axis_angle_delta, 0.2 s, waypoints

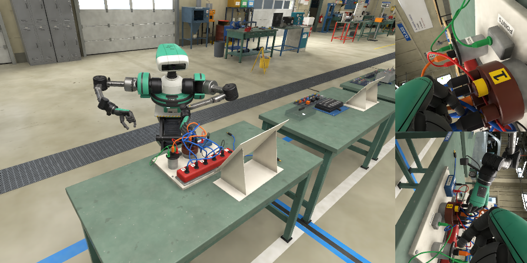R 466 -247 179, 66 40 -64, -42 90 12, 15, tips 15 26 124, 15 69 125, 6 43 74, -10 40 66, -21 39 59. L 514 137 138, 63 65 -43, -72 69 -2, 18, tips 15 -24 124, 15 -71 125, 6 -44 74, -10 -41 66, -22 -40 59. Base. Camera 1865 50 917, -87 8 -48, 7 100 4

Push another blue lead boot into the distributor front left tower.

right position: 0.0 0.0 0.0; gripper: 1.5; thumb: 0.0 0.0 0.0; index: 0.0 0.0 0.0; middle: 0.0 0.1 0.0; ring: 0.0 0.0 0.0; little: 0.1 0.0 0.0
left position: 0.1 0.0 0.1; rotation: 0.16 -0.60 0.78 0.3; gripper: 1.8; thumb: 0.0 -0.1 0.0; index: -0.1 0.0 0.0; middle: 0.0 0.0 0.0; ring: 0.0 0.0 0.0; little: 0.0 0.0 -0.1
base: 0.0 0.0 0.0
